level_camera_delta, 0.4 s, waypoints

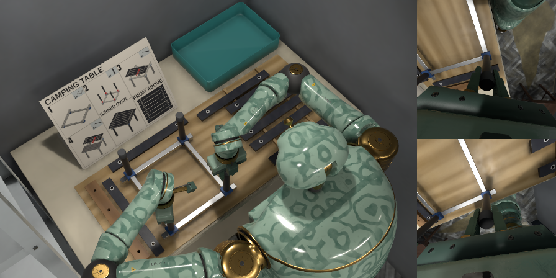R 15 1386 681, 0 100 0, 89 0 45, 25. L -165 1388 547, 0 100 0, 13 0 -99, 25. Base. Camera 1557, -3 86 50, 100 3 0

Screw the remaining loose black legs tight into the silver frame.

R498500499500602500490 L501499500501602500490 B500500500
